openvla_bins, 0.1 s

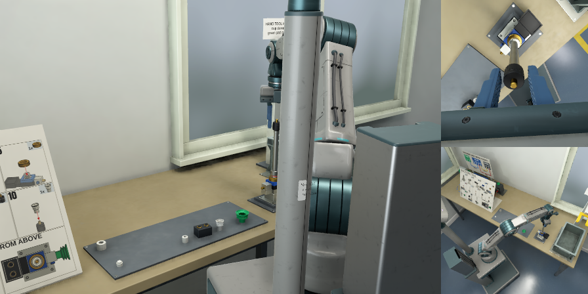R 178 -72 1450, -1 96 29, 100 3 -6, 34. Base. Camera 610, 1 -96 -29

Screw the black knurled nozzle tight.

128 128 128 127 126 128 79 128 128 128
